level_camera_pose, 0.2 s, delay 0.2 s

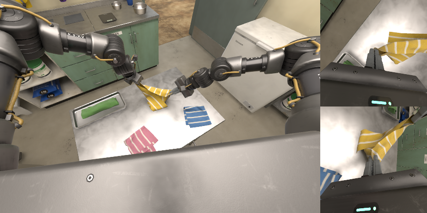R 76 552 416, -64 76 15, -58 -60 55, 2. L -139 521 473, 8 92 39, 85 14 -50, 2. Base. Head -7 60. Camera 1536, 1 87 50, 100 -1 0
R519638354436576515442440555002 L465630368508592539585514450002 B500500500 E500500

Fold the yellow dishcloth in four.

R520625353434574513450445567001 L463620363519590540573514433001
